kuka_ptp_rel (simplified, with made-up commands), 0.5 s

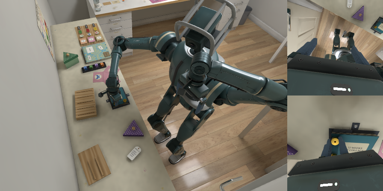R joints 71 53 -91 105 -106 77 48, 431 -240 39, 0 0 -100, 9 -100 0, 23. L joints -6 135 50 111 -32 101 -129, 279 215 481, 0 0 -100, 0 -100 0, 110. Torso joints 413. Base. Camera 698 500 1114, -35 -51 -79, -84 54 2

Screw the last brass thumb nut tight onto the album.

R: PTP_REL {A1 -3.68, A2 -0.03, A3 4.57, A4 0.11, A5 -1.91, A6 2.02, A7 63.93}
R: GRIP(0.2)
L: PTP_REL {A1 -0.02, A2 -0.01, A3 -0.01, A4 0.08, A5 -0.02, A6 -0.07, A7 0.03}
